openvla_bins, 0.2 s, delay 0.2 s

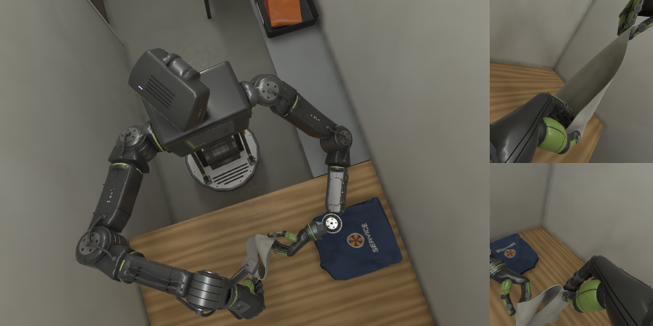R 31 331 709, 19 -2 98, 59 80 -10, 0, tips 16 38 125, 22 50 126, 7 46 124, -13 47 122, -28 49 109. L 91 273 927, -92 -17 35, 22 -97 11, 7, tips 15 -35 124, 21 -61 125, 4 -54 125, -13 -54 122, -28 -55 109. Base. Camera 1218, 0 -13 -99

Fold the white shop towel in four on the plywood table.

128 128 128 128 128 128 1 128 128 128 128 128 128 128 128 128 128 128 128 128 128 128 128 128 128 128 128 128 0 128 126 128 128 130 128 128 132 128 128 132 128 128 131 128 128 128 128
